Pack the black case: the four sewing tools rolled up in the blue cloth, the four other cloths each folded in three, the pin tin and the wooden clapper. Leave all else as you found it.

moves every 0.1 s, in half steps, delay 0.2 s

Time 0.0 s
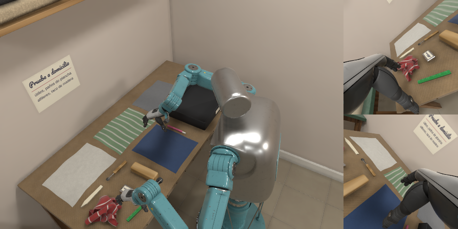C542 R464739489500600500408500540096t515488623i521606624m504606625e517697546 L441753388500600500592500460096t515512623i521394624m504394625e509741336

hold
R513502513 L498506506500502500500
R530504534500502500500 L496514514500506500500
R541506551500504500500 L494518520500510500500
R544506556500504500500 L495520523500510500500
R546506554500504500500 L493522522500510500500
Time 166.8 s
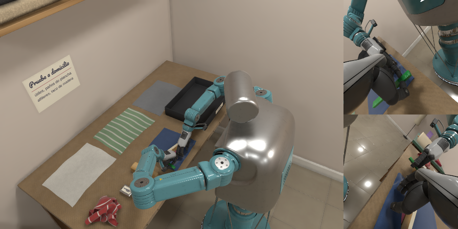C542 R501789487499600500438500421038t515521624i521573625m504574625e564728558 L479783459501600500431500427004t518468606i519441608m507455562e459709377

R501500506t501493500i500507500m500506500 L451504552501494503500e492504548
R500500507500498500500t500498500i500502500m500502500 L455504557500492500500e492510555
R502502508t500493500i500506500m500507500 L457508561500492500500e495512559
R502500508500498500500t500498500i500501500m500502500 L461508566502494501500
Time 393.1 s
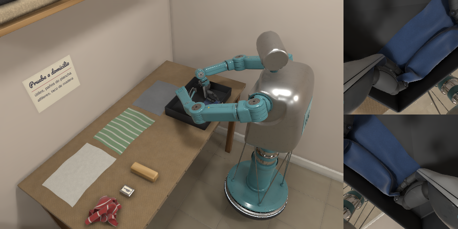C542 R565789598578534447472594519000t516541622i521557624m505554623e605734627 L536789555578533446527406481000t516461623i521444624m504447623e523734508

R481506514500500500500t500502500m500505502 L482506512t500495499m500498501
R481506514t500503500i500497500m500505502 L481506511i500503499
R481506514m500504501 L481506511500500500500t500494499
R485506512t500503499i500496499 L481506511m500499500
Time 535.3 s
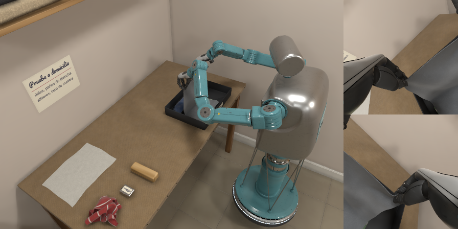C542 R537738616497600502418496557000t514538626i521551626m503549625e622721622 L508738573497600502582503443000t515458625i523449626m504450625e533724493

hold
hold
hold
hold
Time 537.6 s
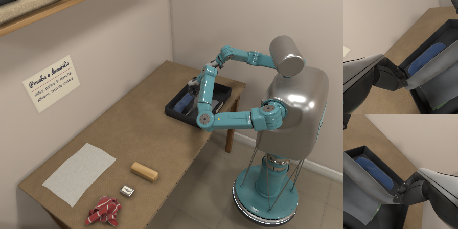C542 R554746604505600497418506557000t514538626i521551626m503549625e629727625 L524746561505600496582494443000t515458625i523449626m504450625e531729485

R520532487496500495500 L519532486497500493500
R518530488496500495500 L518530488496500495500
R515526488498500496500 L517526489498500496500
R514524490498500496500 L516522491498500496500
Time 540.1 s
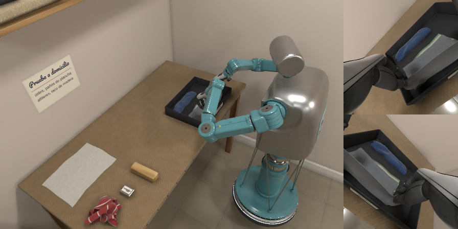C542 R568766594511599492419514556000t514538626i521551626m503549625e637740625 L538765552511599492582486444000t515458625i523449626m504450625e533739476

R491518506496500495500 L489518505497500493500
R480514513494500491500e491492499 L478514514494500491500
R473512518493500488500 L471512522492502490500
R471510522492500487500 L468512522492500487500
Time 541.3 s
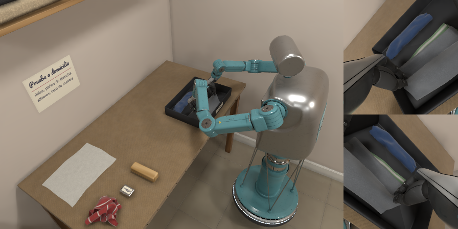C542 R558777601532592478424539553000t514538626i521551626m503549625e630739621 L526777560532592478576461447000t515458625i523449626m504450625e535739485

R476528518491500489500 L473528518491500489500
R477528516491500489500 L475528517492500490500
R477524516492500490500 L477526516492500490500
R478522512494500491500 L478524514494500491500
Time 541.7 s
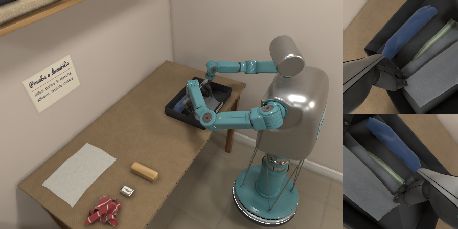C542 R553783605541587472428550549000t514538626i521551626m503549625e623738617 L521782563541587471571450451000t515458625i523449626m504450625e538737494

R483520511496500492500 L481520511494500491500
R486516510496500492500 L484518509496500492500
R490512508497500493500 L488512507496500495500
R495506504 L494508506
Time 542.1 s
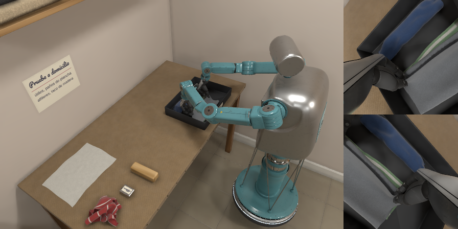C542 R549787608547582467432557547000t514538626i521551626m503549625e616735611 L517787566547582467567442453000t515458625i523449626m504450625e541733503

R497502501
L500500500
hold
R500500500
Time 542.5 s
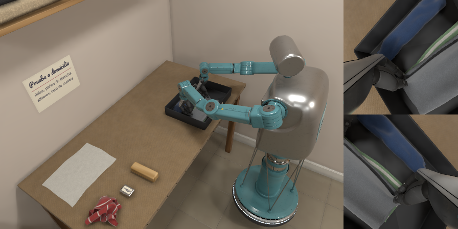C542 R548789608549581467434559546000t514538626i521551626m503549625e613733608 L516788567548581466566441454000t515458625i523449626m504450625e543731508

hold
hold
R495500504 L496500502
R491500506t502519494i499489496m501496498 L493500503
R492498504t502514495i499493497m501499498 L495498504t501491496i498507497m500501499
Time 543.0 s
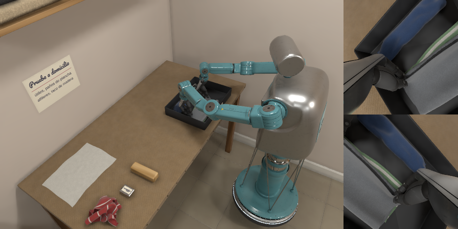C542 R548789608549581467434559546000t514538626i521551626m503549625e613733608 L516788567548581466566441454000t515458625i523449626m504450625e543731508

R496498502t501509497i500497498m501501499 Lt500497499i498502499m500499500
R499496502t501498498i500506499m500508500 L499496502t500507500i499491501m500491501
R500496500t501504499i500505501m500503501 Lt500503500i499498499m500496501
R500496500t501498499i500509499m500508501 L499496502t501508500i499493499m500491501
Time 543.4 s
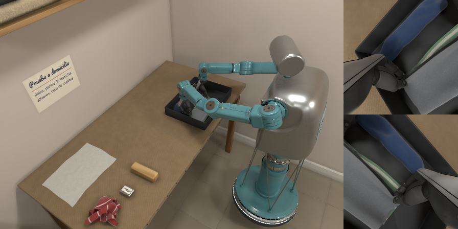C542 R546788609549581467434559546000t514537626i521551626m504551625e611732606 L515788567548581466566441454000t515458624i522447626m504449625e544730509

Rt501498499i500504499m500503500 Lt500502500i500499499m500498500
Rt500492500i500507500m500507500 L500498500t500507500i500493500m500494500
Rt500491500i500508500m500508500 Lt500508500i500493500m500493500
Ri500506500 Lt500507500
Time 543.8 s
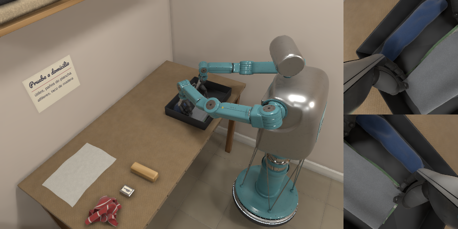C542 R546788609549581467434559546006t515537624i521558625m504558625e611732607 L515787568548581466566441454008t515464624i521442625m504441626e544729510

Ri500503500
hold
Rt500498500i500501500m500501500 Lt500501500i500498500m500499500
Ri500501500
R499498502m500501500 Lt500501500m500499500
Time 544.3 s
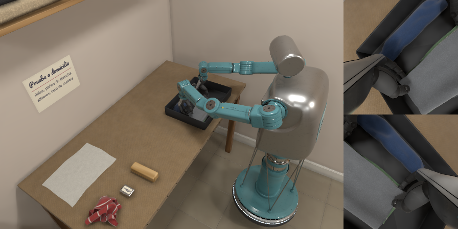C542 R546788609549581467434559546023t515528624i521566625m504566625e611732607 L515787567548581466566441454023t515472624i521434625m504434626e544729510

R495498504501500503500i500501500 L496498502502500504500
R491496506503500507500t500499500m500501500 L491496506504500505500t500501500
R487492508506500509500 L487492508506500509500
R486488510508500513500i500501500 L485488512508500513500t500501500i500499500m500499500
R486486510510500514500 L484488509510498514500
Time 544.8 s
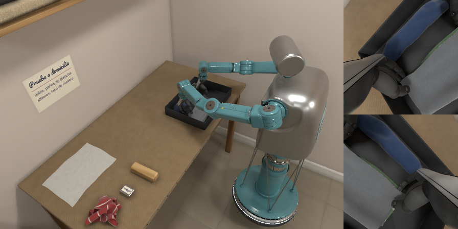C542 R545787610546583468432556547025t515527624i521567625m504567625e612732607 L514787568546583468568444453024t515473624i521433625m504433626e544729509

R490486508512500515500 L488486507512500515500
R494482506511500517500 L495480504511500517500
R497476501511500519500 L499474502512500518500e477508458
R500468500513500520500 L500468500514500519500
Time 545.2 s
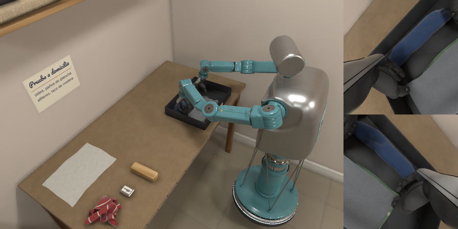C542 R542784612537589475427545551025t515527624i521567625m504567625e614732610 L511784570537589474573455449026t515473624i521433625m504433626e541731505

R501462498514500519500e529498532 L500462500514500519500
R503458499514500519500 L503460499514500519500
R503458499514500519500t500501500i500498500m500498500 L504458498514500519500t500499500i500502500m500502500
R507458497512500518500t500503499m500498499 L506458494512500518500t501496499m500502499
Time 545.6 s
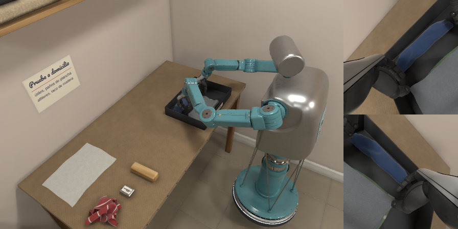C542 R541777613524596484421529554025t515527624i521567625m504567625e621734616 L510777571524596484579471445026t515473624i521433625m504433626e537733496

R510456492511500517500t500502500m500498500 L511456491511500517500t500498500i500501500m500503500
R515454488511500517500m500499500 L518454488511500517500t500499500m500501500
R518454488511500517500t501504499i500497499m500498499 L524454485511500517500t500496499i500503499m500502499
R520456487510500514500t500503500i500496500m500497500 L527456482510500514500t500497500i500504500m500503500
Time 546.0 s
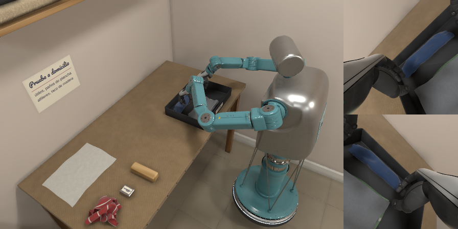C542 R543768612510599493418513556022t515529624i521566625m504565625e626733621 L511768570510599493582487443021t515471624i521434625m504435625e534733489

R522458486508500513500t500502500i500499500m500499500 L527458482508500513500t500498500i500501500m500501500
R518466488507500512500t500498501 L522466486508500510500t500501501m500501501
R514474490504500508500i500501500 L517474489504500508500i500499500
R508486496t500503499i500497499m500498499 L509486494t500496499i500503499m500502499
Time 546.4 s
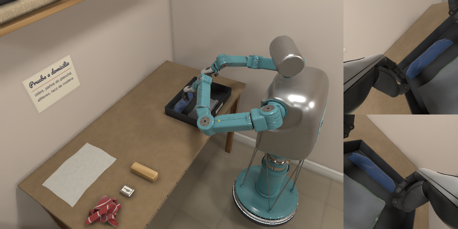C542 R546759609499600500418499557017t515531624i521563625m504563625e630733624 L516759566499600500582501443017t515468624i521437625m504437625e532733483

Rt500502500i500499500m500498500 Lt500498500i500501501m500502500
R500500500500500500500m500501500 L500500500500500500500t500498500i500503501m500502500
Rt500505499i500498500m500499500 L500500500t500499500i500499500m500501500
Rt500500501i500499500m500499500 Lt501492498i500504498m500503499
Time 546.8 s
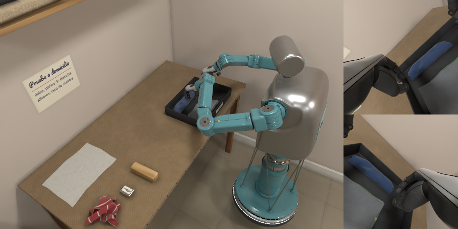C542 R548756609497600502418497557015t515532624i521562625m504562625e632732625 L518756565497600502582503443014t515467624i521437625m504439625e532732481

R503500502t500501500m500499500 L497500498t500499500i500503500m500501500
R518496512500496500500t500499501i500500501m500499501 L480504487502498501500t500499500i500502500m500501500e495494482
R538490523499490497500t500505499i500498500m500499500 L460506473502494504500t499502501i500499501m500501500
R554486534499486497500t501512497i500493498m500496499 L443508460504490505500i500501500
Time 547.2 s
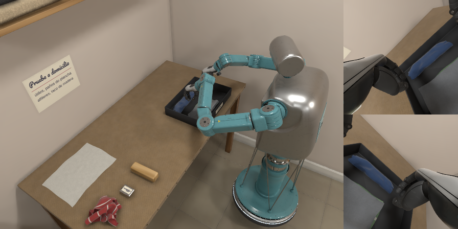C542 R548756609497600502418496557013t515534624i521561625m504561625e632732626 L517756565497600502582504443008t516464623i521441625m504441625e531732481

R564486540499484497500t500499500i500499500m500499500 L433512453504490508500t500494498i500504499m500502499
R571484545498484499500i500502501e584484539 L424512447506488509500t500500501i500501500m500499500
R574482547498482499500 L423512446506488509500t501496499i500502499m500501500
R571482545498482496500 L426512449504488508500t500502501i500500501m500501501
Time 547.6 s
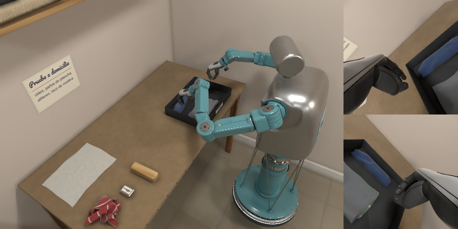C542 R560753616498600501412497548005t516538623i521558625m504559625e643732632 L505758557492600504586509449004t515462623i521443625m504442624e530732472

R564484540498484496500 L433512453503490507500t500499500i500501500m500500501
R553488533499488497500 L442508461503490507500t500493498i500504499m500501499
R541490525499490497500 L457506471501492506500t500497500i500504500m500505500e501494477
R522494514 L477504485t500498501
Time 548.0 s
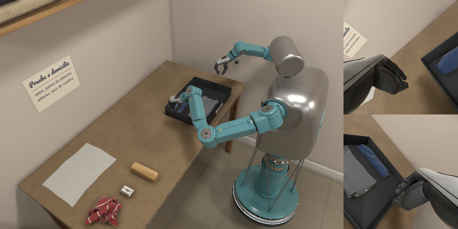C542 R575750625499600500407499537011t515534624i521560626m504560625e661728637 L489760546487599507589515457004t515462624i521443625m504442625e530733463

L492502494501500503500i500503501
R500502500 Li500502500m500501500
Lt501492497i500507497m500504498
Lt502484493i499511495m500507497
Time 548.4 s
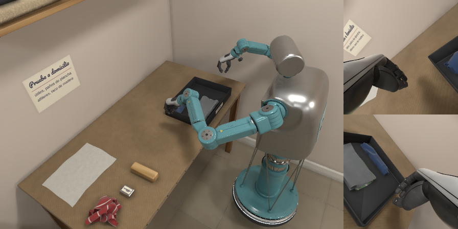C542 R579749627500600500406500534011t515534624i521560626m504560625e668726638 L485761543484598507589517459000t515459625i521447626m504447625e530733459

Lt502484494i499511496
Lt501494498i499505499m500501500
L502498501t501499500i500502499m500499501
Li500502499
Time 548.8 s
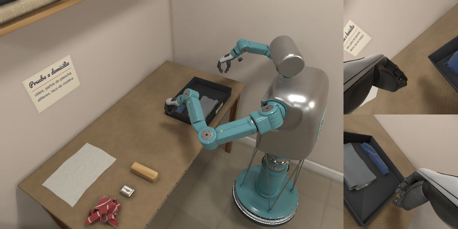C542 R579749627500600500406500534011t515534624i521560626m504560625e668726638 L485761543484598507589518459000t515456623i521448625m504451624e530733459

Lt500498499
Lt500498499
hold
B501503500
B503508500
B507516500
